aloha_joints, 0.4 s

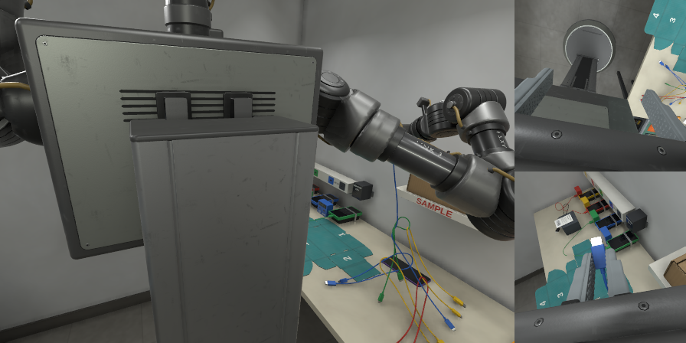R joints -59 31 105 130 -71 3 87, 187 -656 476, 83 -26 -49, -30 -96 0, 15. L joints 162 -3 -103 112 -31 57 -130, 259 -57 640, 0 0 -100, 0 -100 0, 110. Torso joints 913. Base. Camera -381 86 653, 86 -40 -32, -42 -91 3
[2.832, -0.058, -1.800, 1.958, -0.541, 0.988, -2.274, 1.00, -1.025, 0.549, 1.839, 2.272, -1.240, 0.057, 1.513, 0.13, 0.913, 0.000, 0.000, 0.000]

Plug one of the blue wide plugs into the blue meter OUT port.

[2.833, -0.056, -1.799, 1.959, -0.541, 0.989, -2.273, 1.00, -1.105, 0.730, 2.048, 2.196, -1.213, 0.280, 1.596, 0.00, 0.912, 0.000, 0.000, 0.000]
